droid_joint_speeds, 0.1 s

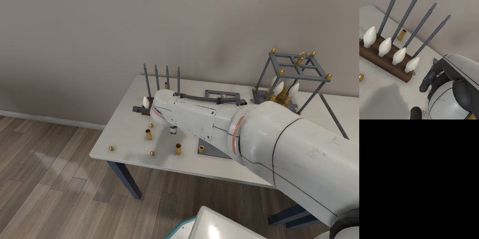R joints -59 1 121 -62 46 69, 415 405 931, 7 0 -100, 98 20 6, 21, tips 24 37 154, 24 97 156, 9 62 105, -14 57 94, -31 56 84. Torso joints 424. Base. Head 27 49. Camera 10 192 1487, 58 29 -76, 45 -89 0

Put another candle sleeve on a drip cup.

[-0.35, 0.27, -0.17, -0.02, -0.24, 0.05, 0.85, 0.000, 0.000, 0.000, 0.000, 0.000, 0.000, 0.000, 0.000, 0.000, 0.000, 0.000, 0.000, 0.000, 0.000, 0.000, 0.000, 0.000, 0.000, 0.00, 0.00, 0.00]
